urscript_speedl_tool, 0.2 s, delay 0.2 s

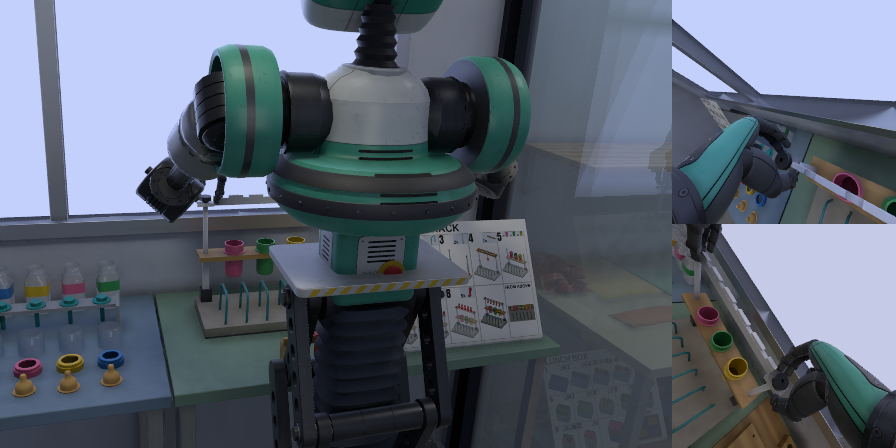R -2 434 1601, 1 100 1, -74 0 67, 35, tips 15 22 124, 24 72 125, 7 73 125, -10 40 66, -22 40 58. L -283 435 1503, 1 100 0, 94 -1 -33, 36, tips 14 -22 124, 23 -72 126, 6 -72 124, -10 -41 65, -21 -38 59. Base. Camera 724, 2 31 95, 100 -6 0

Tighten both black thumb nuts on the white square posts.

speedl(in_tool([0.000, 0.000, 0.000, 0.00, 0.00, 0.00]), a=5) # right
rq_move(166) # right
set_thumb([0.004, 0.005, 0.003]) # right
set_index([0.000, -0.008, 0.003]) # right
set_middle([0.000, -0.012, 0.000]) # right
set_ring([0.000, 0.000, 0.000]) # right
set_little([0.004, -0.005, 0.005]) # right
speedl(in_tool([0.000, 0.000, 0.000, 0.00, 0.00, 0.00]), a=5) # left
rq_move(162) # left
set_thumb([0.002, -0.007, -0.004]) # left
set_index([0.003, 0.015, -0.002]) # left
set_middle([0.000, 0.015, -0.003]) # left
set_ring([0.000, 0.000, 0.000]) # left
set_little([0.000, 0.000, 0.000]) # left
set_base([0.000, 0.000, 0.00])
